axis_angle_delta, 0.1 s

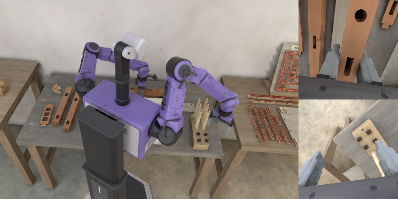R 353 -414 278, 0 0 -100, 0 100 0, 94. L 495 161 128, 0 0 -100, -87 -49 0, 32. Base. Camera -594 -471 1276, 64 33 -69, 52 -85 7

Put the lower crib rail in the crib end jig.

right position: 0.0 0.0 0.0
left position: -0.1 0.1 -1.0; rotation: -0.15 -0.99 0.00 0.5; gripper: 2.2
base: 0.0 0.0 0.0
